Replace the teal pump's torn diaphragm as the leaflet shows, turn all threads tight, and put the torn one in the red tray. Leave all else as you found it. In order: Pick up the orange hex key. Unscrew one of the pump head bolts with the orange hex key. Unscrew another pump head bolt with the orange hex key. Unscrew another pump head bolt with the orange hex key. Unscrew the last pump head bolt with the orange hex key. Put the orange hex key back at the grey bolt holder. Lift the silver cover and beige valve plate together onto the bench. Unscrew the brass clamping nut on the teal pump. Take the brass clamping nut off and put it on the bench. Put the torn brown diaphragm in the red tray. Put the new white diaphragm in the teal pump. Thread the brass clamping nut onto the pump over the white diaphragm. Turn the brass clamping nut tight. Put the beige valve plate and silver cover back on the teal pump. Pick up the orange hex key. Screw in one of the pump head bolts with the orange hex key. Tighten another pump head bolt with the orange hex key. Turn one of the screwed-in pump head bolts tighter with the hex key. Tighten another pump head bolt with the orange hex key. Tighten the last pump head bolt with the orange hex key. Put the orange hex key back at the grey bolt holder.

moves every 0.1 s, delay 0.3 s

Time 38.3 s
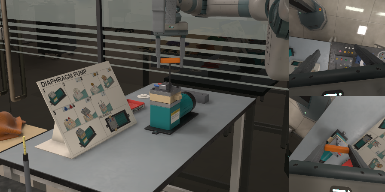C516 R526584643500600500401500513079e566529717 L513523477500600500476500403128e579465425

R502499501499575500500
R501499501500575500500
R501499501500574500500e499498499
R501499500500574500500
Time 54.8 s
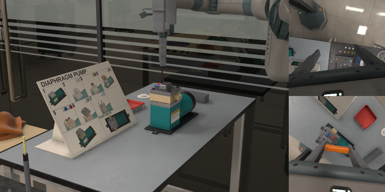C516 R519586668500600501478499598079e581527726 L513523477500600500476500403128e579465425

R501500500500426500500
R501500500500426500500
R501500500500426500500e497499498
R501500500500425500500
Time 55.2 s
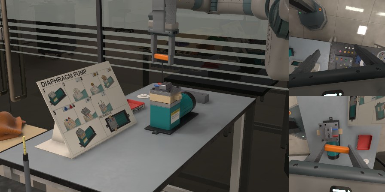C516 R519586668499600500414499551079e582527726 L513523477500600500476500403128e579465425

R501500500500425500500
R501500500500425500500
R501500500500426500500e497499498
R501500500500426500500
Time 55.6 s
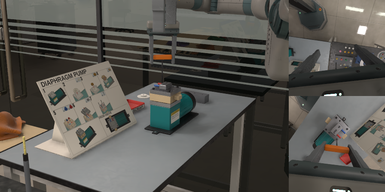C516 R519586668500600500404500472079e582527726 L513523477500600500476500403128e579465425

R501500500500426500500
R501500500500426500500
R501500500500426500500e498498499
R501500500500426500500
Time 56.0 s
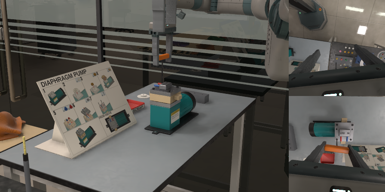C516 R519586668500600500455500411079e581527726 L513523477500600500476500403128e579465425

R501500500500429500500
R502497500500448500500
R502494500500474500500
R502493500500511500500
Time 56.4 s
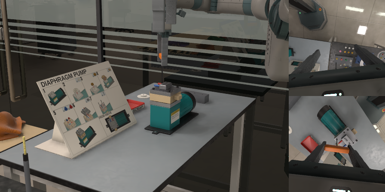C516 R519586668500600500534500406079e581526726 L513523477500600500476500403128e579465425

R501494500500541500500
R501496499500562500500
R501499499500571500500e498499499
R501499500500573500500
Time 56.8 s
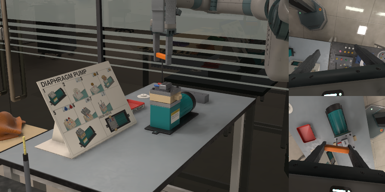C516 R519585668500600500540500408079e581526726 L513523478500600500476500403128e579465425

R501499500500574500500
R501499500500574500500
R501499500500574501500e501499501
R501499500500574501500
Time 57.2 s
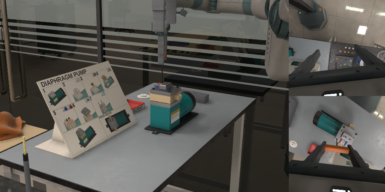C516 R519584668500600500464500407079e581526726 L513523478500600500476500403128e579465425

R501499501500575501500
R501499500499575500500
R501499500499575500500
R501499500499574500500e500500500
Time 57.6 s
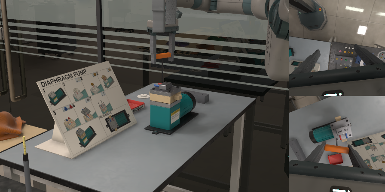C516 R519584668500600501407500463079e581526726 L513523477500600500476500403128e579465425

R501499501500574500500
R501499501500574500500
R502499500500575500500e500499500
R502499500500575500500
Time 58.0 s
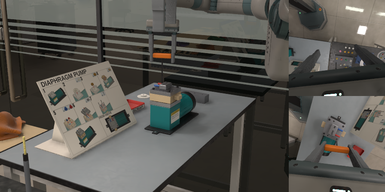C516 R519584668500600500410500543079e581526726 L513523478500600500476500403128e579465425

R502499500500575500500
R501500500500575500500
R501500500500575500500e499498500
R501499500500574500500
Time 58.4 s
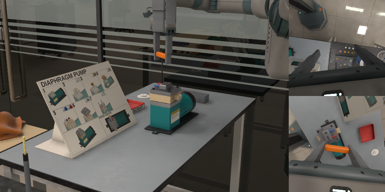C516 R519584668500600500470500595079e581526726 L513523478500600500476500403128e579464424

R501499500500574500500
R501498500500574500500
R502499500500575500500
R502499500500575500500
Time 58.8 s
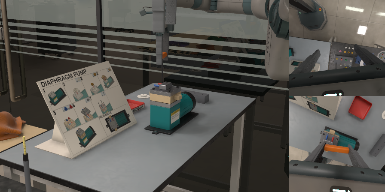C516 R519584668500600500550500587079e581526726 L513523478500600500476500403128e579465425

R501500500500571500500e498499499
R501501500500552500500
R501503500
R501504500500512500500
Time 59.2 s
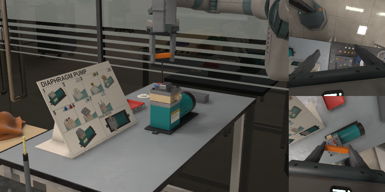C516 R519584668500600500597500523079e581526726 L513523478500600500476500403128e579465425

R502504500
R501503500
hold
hold
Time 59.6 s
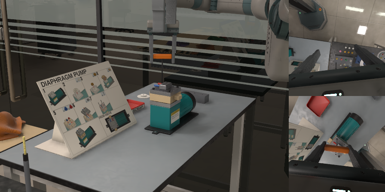C516 R519586668500600500600500497079e581526726 L513523478500600500476500403128e579465425

R501500500500477500500
R501500500500454500500
R501500500500435500500
R501500500500428500500e500501500
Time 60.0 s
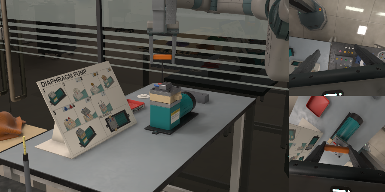C516 R519586668500600500600500501079e581526726 L513523477500600500476500403128e579465425

R501500500499426500500
R501500500499426500500
R501500500499426500500e500499500
R501500500500426500500
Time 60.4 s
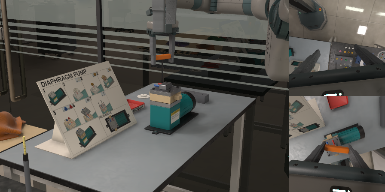C516 R519586668500600501573500568079e581526726 L513523478500600500476500403128e579465425

R501500500500425500500
R501500500500425500500
R501500500500425500500
R501500500499425500500e500500500
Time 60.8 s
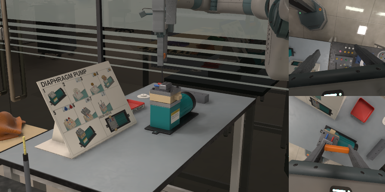C516 R519586668500600501500499600079e581526726 L513523477500600500476500403128e579465425

R501500500499425500500
R501500500500426500500
R501500500500426500500
R501500499500426500500e498499499
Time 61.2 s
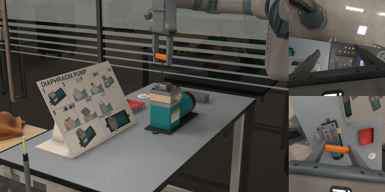C516 R519586668500600500427500568079e581526726 L513523478500600500476500403128e579465425

R501500500500425500500
R502500500500425500500
R502500500500425500500
R502500500500425500500e501499501
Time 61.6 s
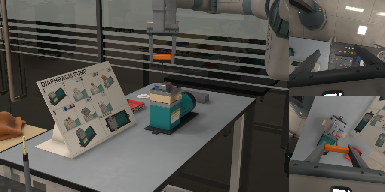C516 R519586668500600501400500493079e581526726 L513523477500600500476500403128e579465425

R501500500500425500500
R501500500500425500500
R501500500500426500500
R501500500500426500500
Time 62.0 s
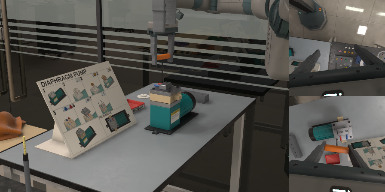C516 R519586668500600501438500422079e581526726 L513523478500600500476500403128e579465425

R501500500500426500500e500500500
R501500500500429500500
R501497500500448500500
R501494500500474500500
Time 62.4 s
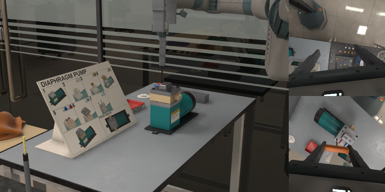C516 R519586668500600500515500401079e581526726 L513523478500600500476500403128e579465425

R501493500500511500500
R501494500500541500500
R502497500500562500500e498497499
R502499500500571500500
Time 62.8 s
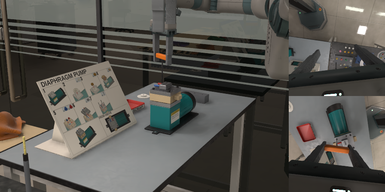C516 R519585668500600500552500414079e581526726 L513523478500600500476500403128e579464424

R501499500499573500500
R501499500499574501500
R501499500499574500500
R501499500500575500500e498498499
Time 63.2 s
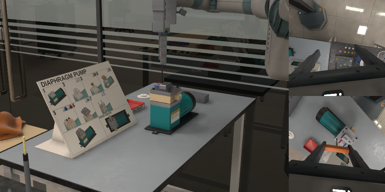C516 R519584668500600500483500401079e581525726 L513523477500600500476500403128e579465425

R501499500500575500500
R501499500500575500500
R501499500500574500500
R501499500500574500500
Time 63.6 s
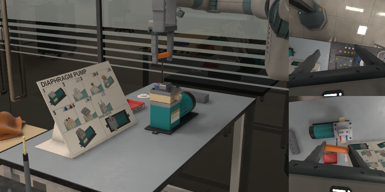C516 R519584668500600500416500445079e581525726 L513523478500600500476500403128e579465425

R501499500500574500500e498498499
R501499500500575500500
R501499500500575501500
R502499501500575501500
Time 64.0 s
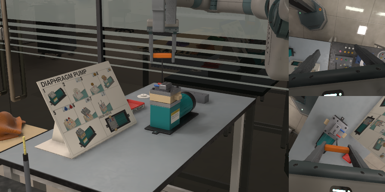C516 R519584668500600500403500524079e581525726 L513523478500600500476500403128e579465425

R502499501500574501500
R502499501500574500500e498499499
R501499500500575500500
R501499500500575500500
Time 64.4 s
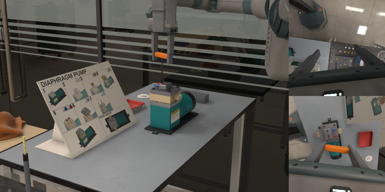C516 R519584668500600500451500587079e582525726 L513523477500600500476500403128e579465425

R501499500500575500500
R501499500500574500500e501498501
R501499500500575500500
R501499500500575500500
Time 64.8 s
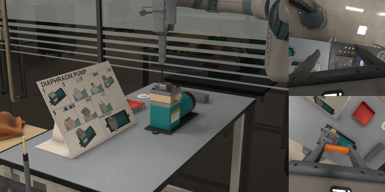C516 R519584668500600500531500595079e581525726 L513523477500600500476500403128e579465425

R502500500500575500500
R502500500500571500500
R502501500500552500500
R501503500e499498500
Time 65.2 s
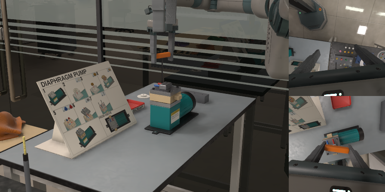C516 R519584668500600500591500542079e581525726 L513523478500600500476500403128e579464424

R501504500e499498500
R501504500
hold
hold
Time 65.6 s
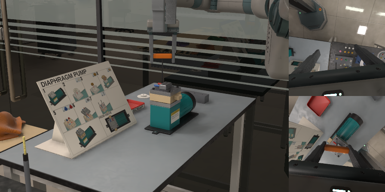C516 R519585668500600500600500498079e581525726 L513523478500600500476500403128e579465425

hold
R501500500499478500500
R501500500499455500500
R501500500499436500500
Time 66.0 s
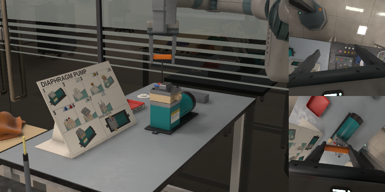C516 R519586668500600501600500498079e581525726 L513523477500600500476500403128e579465425

R501500500500428500500
R501500500500426500500e501500501
R501500500500425500500
R501500500500425500500
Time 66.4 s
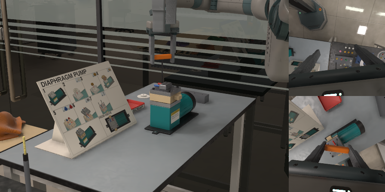C516 R519586669500600500586500551079e581525726 L513523478500600500476500403128e579465425

R501500500500425500500
R501500500499425500500
R501500500499426500500e501499501
R501500500499426500500
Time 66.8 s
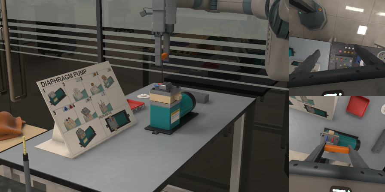C516 R519586668500600501520499598079e581525726 L513523477500600500476500403128e579465425

R501500500500426500500
R502500500500425500500
R501500500500425500500
R501500500500425500500e501500501
